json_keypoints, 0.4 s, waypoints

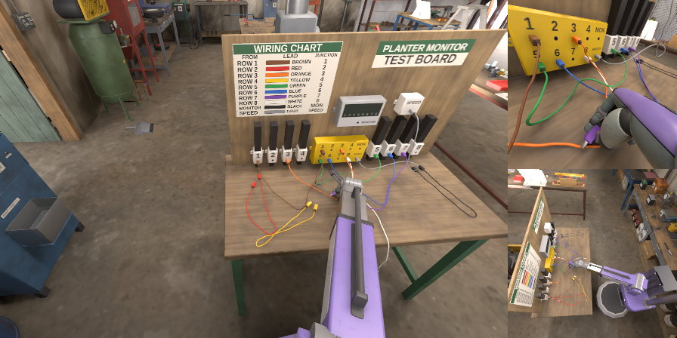R 681 -365 881, 37 24 -90, 42 -90 -7, 0, tips -7 44 117, 19 41 116, 6 34 71, -8 28 64, -17 31 56. Base. Camera 38 154 1692, 73 -14 -67, -19 -98 0
{"arm": {"points": [636.4, -393.9, 988.3, 676.8, -356.2, 881.3, 685.2, -374.3, 880.0], "thumb": [-6.7, 44.5, 117.3], "index": [19.4, 40.9, 115.5], "middle": [6.3, 33.6, 70.7], "ring": [-7.8, 28.4, 63.8], "little": [-17.4, 30.6, 56.2]}, "base": [0.0, 0.0, 0.000]}

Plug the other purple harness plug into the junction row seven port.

{"arm": {"points": [636.8, -394.1, 988.5, 673.0, -348.1, 882.1, 689.0, -382.4, 879.5], "thumb": [16.2, 20.8, 121.6], "index": [14.3, 77.6, 123.6], "middle": [6.1, 34.5, 81.9], "ring": [-8.3, 31.3, 77.5], "little": [-17.4, 31.6, 66.3]}, "base": [0.3, 0.8, 0.000]}
